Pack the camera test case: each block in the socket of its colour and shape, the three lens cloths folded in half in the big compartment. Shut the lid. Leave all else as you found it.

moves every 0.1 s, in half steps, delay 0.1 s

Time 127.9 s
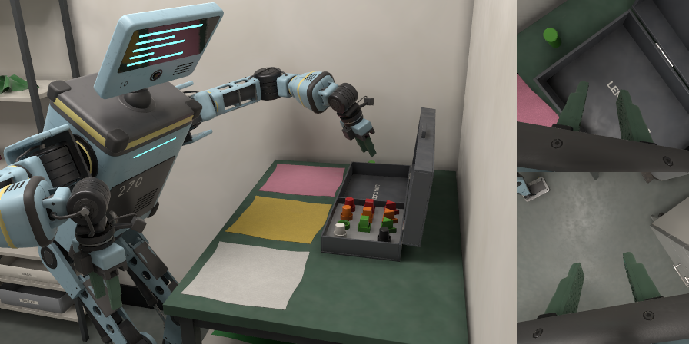C522 R421652468500600500574500433048e344606463 L583651657542589518541499409035e503599700

L527508593502478501500e492500509
L525512586502480501500e495504506
L523518576502484501500e497508503
L516526554500488500500
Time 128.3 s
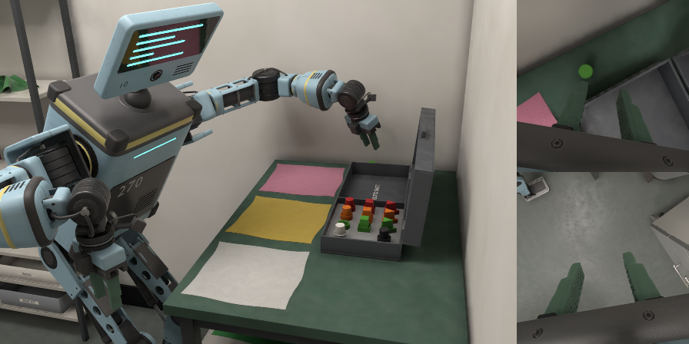C522 R421652468500600500574500433048e344607463 L589653678537590524556500417035e501601702

L509536532500492500500
L504532514
L502520501
L500508500
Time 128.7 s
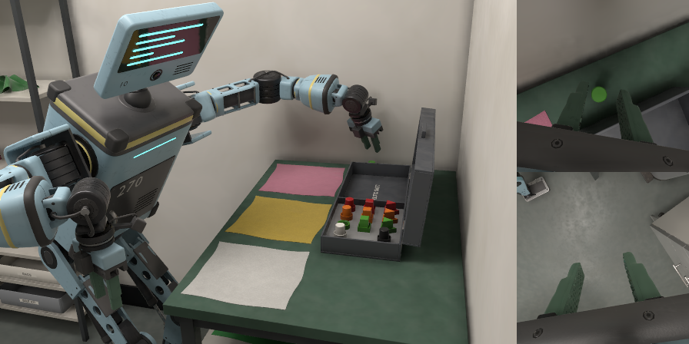C522 R421652468500600500574500433048e344606463 L592660686535590526561500421035e502603702

L500502500
hold
hold
L500506500
L500514500
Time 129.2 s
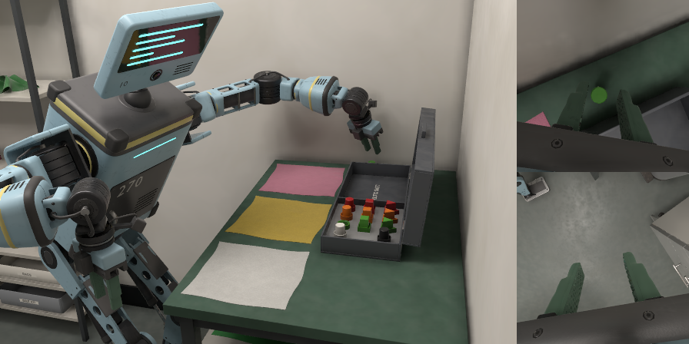C522 R421652468500600500574500433048e344606463 L591661686535590527561500421035e502603702

L500524500
L500532497
L498534499
L500532500
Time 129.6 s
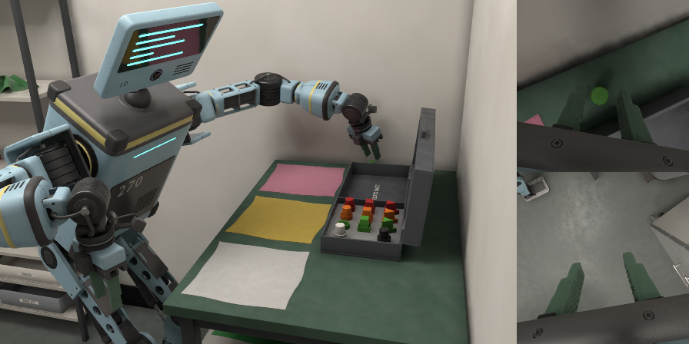C522 R421652468500600500574500433048e344606463 L591666685535590527561500421035e502604701

L500530500
L500526500
L500520500
L501514498
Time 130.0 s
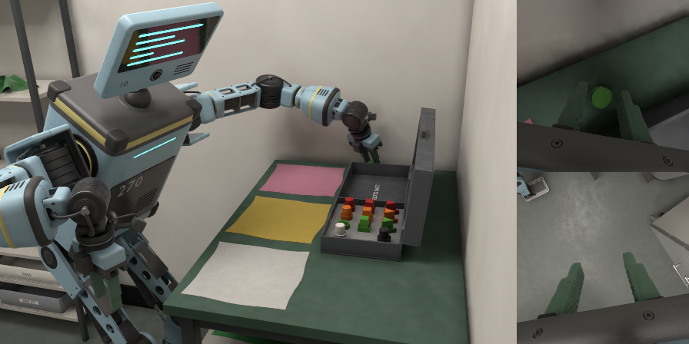C522 R421652468500600500574500433048e344606463 L591673686535590527561500421035e503606701

hold
L500502500
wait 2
L498500499500500500495
hold
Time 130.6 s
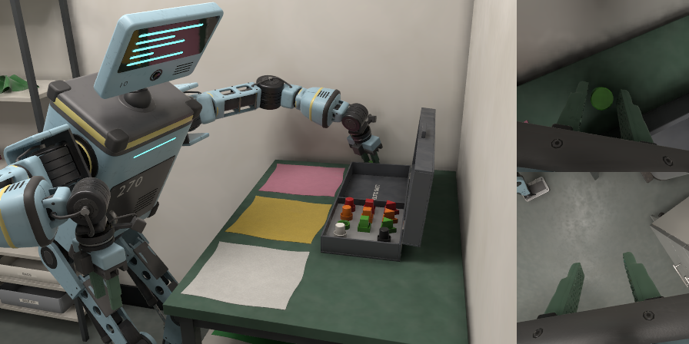C522 R421652468500600500574500433048e344606463 L591674686535590526561500421035e503607700

L500498500500500500495
L502500501500500500495
L500500500500500500495
L500500500500500500495
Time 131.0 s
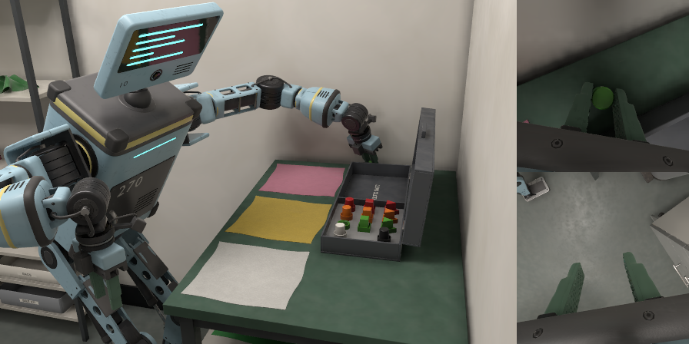C522 R421652468500600500574500433048e344606463 L591674686535590526561500421024e503607700

L500500500
L500500500500500500495
L500500500500500500495
L500500500500500500504
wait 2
L500492500
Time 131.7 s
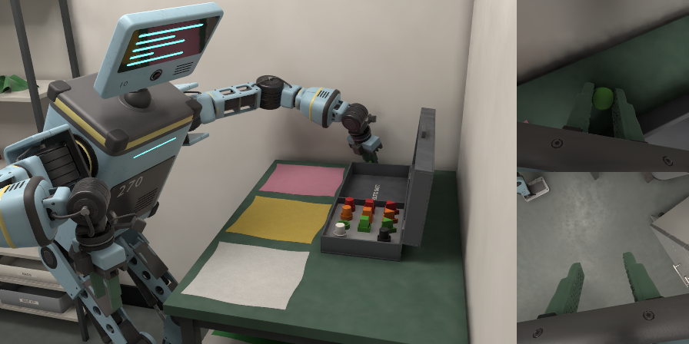C522 R421652468500600500574500433048e344606463 L591674686535590526561500421023e503607700

L500482500
Re500502500 L500466500e499484502
L500452500
L498442496
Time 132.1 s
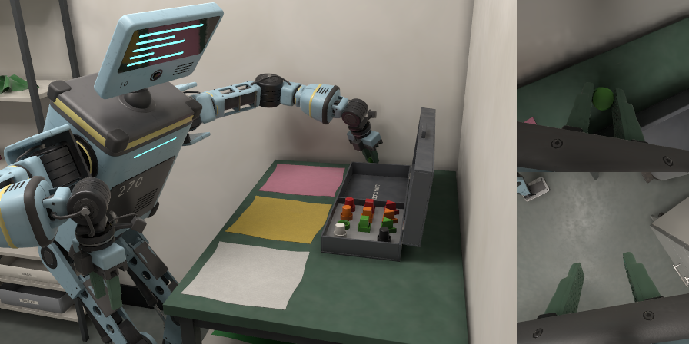C522 R421652468500600500574500433048e344607463 L591667685535590526561500421023e502604701

L497438492
L488444471502506501500
L479452445500512500500
L472468422500516500500
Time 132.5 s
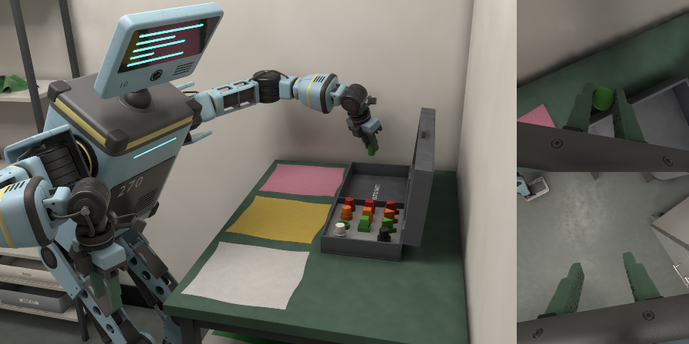C522 R421652468500600500574500433048e344607463 L589656681536590526558500419023e501602702

L467482410500520500500e502486494
L464492404500522500500
L464492404499522502500
L464492404500520503500
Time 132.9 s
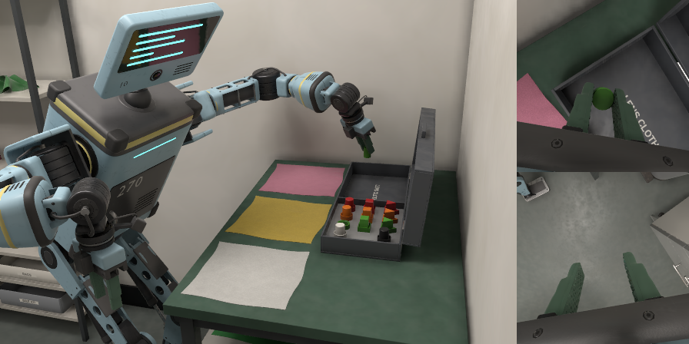C522 R421652468500600500574500433048e344606463 L581652659540590519543500410023e502599700

L466492403500520500500e517484472
L466496403500520500500
L467494404500520500500
L469496406499520502500
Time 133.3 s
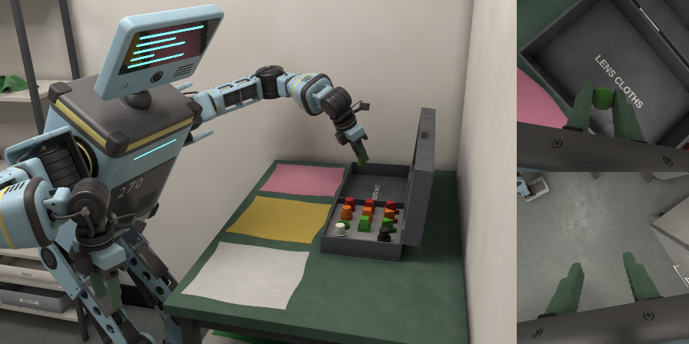C522 R421652468500600500574500433048e344607463 L574651640542590514531500405023e505597696

L470500407499518502500
L471500405500518500500e521484455
L470502407500518500500e522484448
L470502407500518500500e521488446
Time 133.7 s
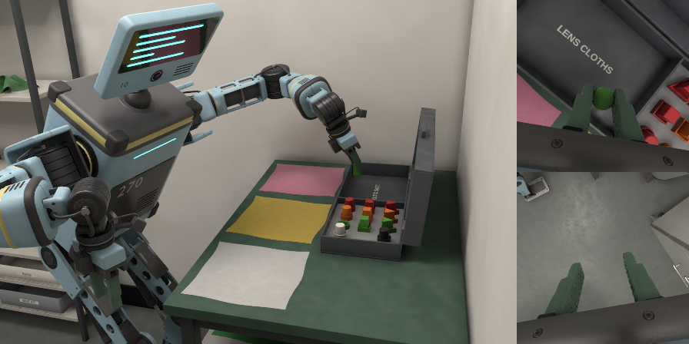C522 R421652468500600500574500433048e344607463 L567650620543590508517500402023e510595686

L470504407500518500500e519492445
L471500405497518500500e518490441
L470502407499518502500e516494439
L472502408500518500500e514494435
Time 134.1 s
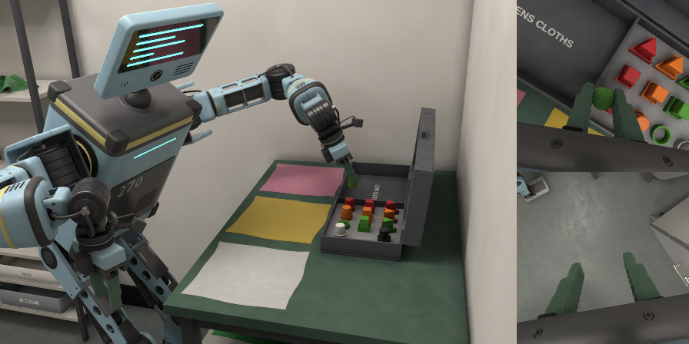C522 R421652468500600500574500433048e344607463 L560651599543590502504500400023e514592674

L470502407500518500500e511494433
L470500407498518499500e509494433
L470504413500518500500
L476512428500514500500
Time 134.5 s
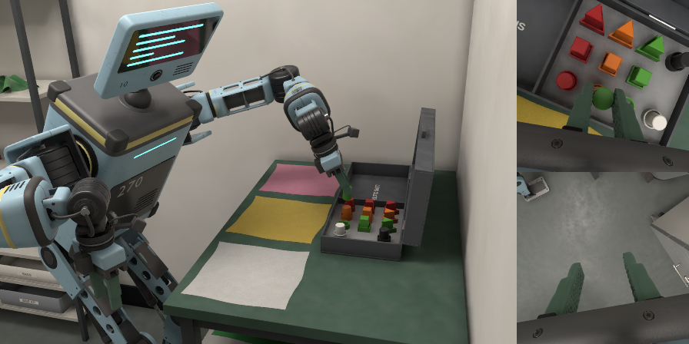C522 R421652468500600500574500433048e344606463 L553651577543590495489500401023e517591655

L482524447500510500500
L491530468
L496534489
L498530499498502499500
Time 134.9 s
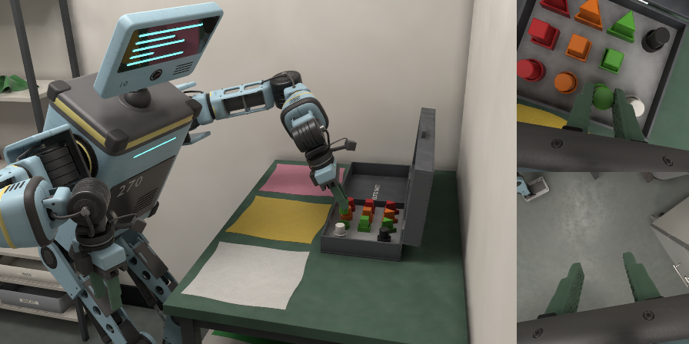C522 R421652468500600500574500433048e344606463 L550657569543590494484500401023e518593649

L500520500
L500510500
hold
hold
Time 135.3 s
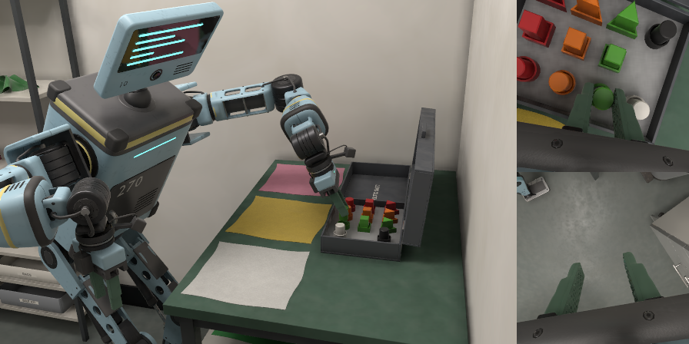C522 R421652468500600500574500433048e344606463 L550661569543590493484500401023e518596649

hold
L502504501
L502508501e500498497
L500510500e500500497
L500510500e500500497
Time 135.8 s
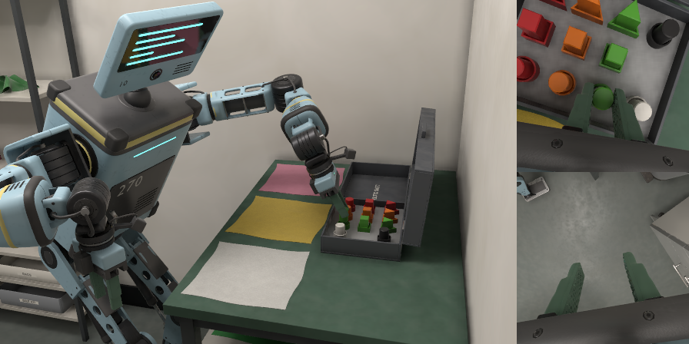C522 R421652468500600500574500433048e344606463 L550662569543590493484500401023e518596649

L499512502
L500510500
L500514500
L500514500
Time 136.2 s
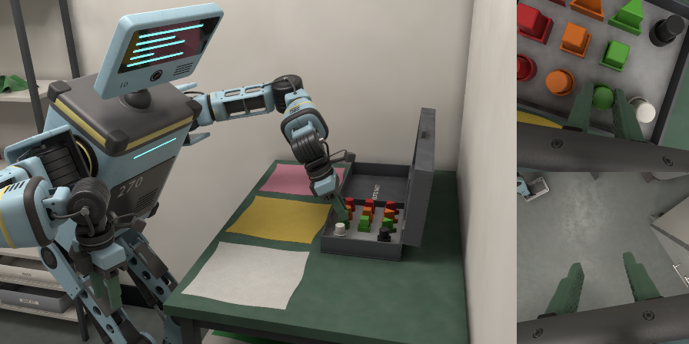C522 R421652468500600500574500433048e344607463 L550664570543590493484500401023e518597648

L500512500
L500508500
L500504500
hold
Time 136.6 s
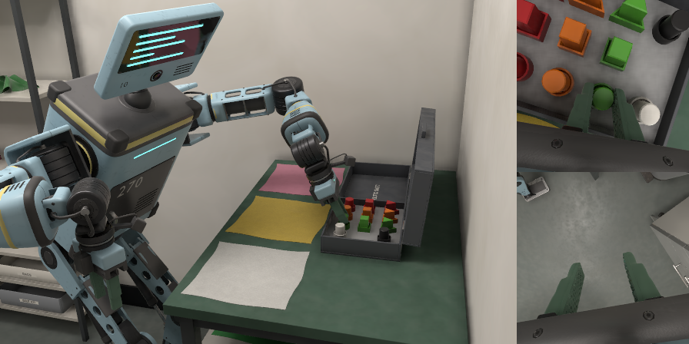C522 R421652468500600500574500433048e344607463 L550667569543590493484500401023e518598648

hold
hold
L500500500500500500511
hold
hold
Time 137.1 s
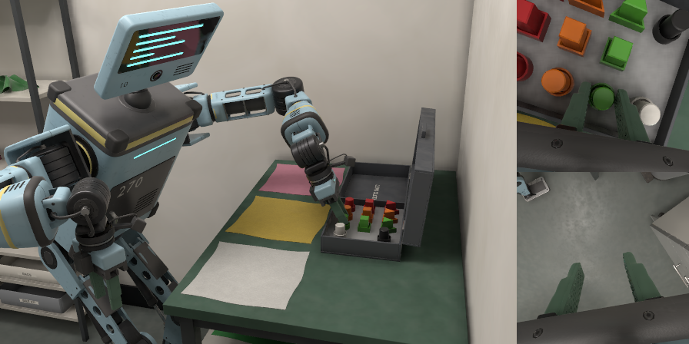C522 R421652468500600500574500433048e344607463 L550667569543590493484500401034e518598648

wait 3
R502500501 L500492500
R506500502 L500482500
R507500504500498500500 L500468500
R509502505 L500456500
